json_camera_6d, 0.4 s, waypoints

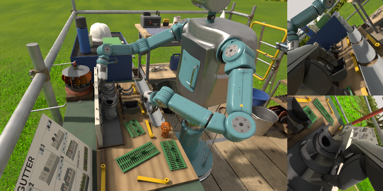R -256 -43 993, -34 81 47, 23 56 -80, 6, tips 15 31 124, 16 60 125, 7 45 63. L 23 59 892, -15 66 73, 44 71 -55, 63, tips 15 -7 125, 21 -86 125, 4 -86 125. Base. Camera 1456, 4 -82 -57
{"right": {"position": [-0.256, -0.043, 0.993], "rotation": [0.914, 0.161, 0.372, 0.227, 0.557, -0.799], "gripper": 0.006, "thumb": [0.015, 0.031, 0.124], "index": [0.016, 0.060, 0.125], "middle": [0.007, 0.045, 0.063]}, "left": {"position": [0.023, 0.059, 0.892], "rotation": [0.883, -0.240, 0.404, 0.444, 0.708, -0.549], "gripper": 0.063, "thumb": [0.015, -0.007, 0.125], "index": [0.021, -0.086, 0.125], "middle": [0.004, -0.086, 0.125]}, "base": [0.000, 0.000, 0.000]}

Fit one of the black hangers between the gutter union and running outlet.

{"right": {"position": [-0.256, -0.044, 0.992], "rotation": [0.913, 0.161, 0.376, 0.232, 0.555, -0.799], "gripper": 0.010, "thumb": [0.015, 0.028, 0.124], "index": [0.015, 0.064, 0.125], "middle": [0.007, 0.045, 0.063]}, "left": {"position": [0.023, 0.058, 0.892], "rotation": [0.882, -0.238, 0.406, 0.445, 0.704, -0.554], "gripper": 0.064, "thumb": [0.015, -0.007, 0.125], "index": [0.021, -0.086, 0.125], "middle": [0.004, -0.086, 0.125]}, "base": [0.000, 0.000, 0.000]}
